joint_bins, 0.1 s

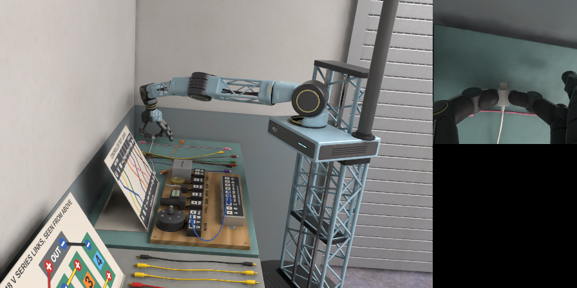R joints 45 92 -64 37 -121 -70 -58, 471 -835 847, -15 -10 -98, -94 31 12, 13, tips 0 -21 158, 30 98 176, 0 15 160, -30 99 175. Torso joints 630. Base. Camera 1106 1367 1612, -40 -86 -32, -91 40 8

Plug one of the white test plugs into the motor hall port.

128 128 128 128 128 128 128 0 128 128 128 128 128 128 128 128 128 128 128 128 128 128 128 128
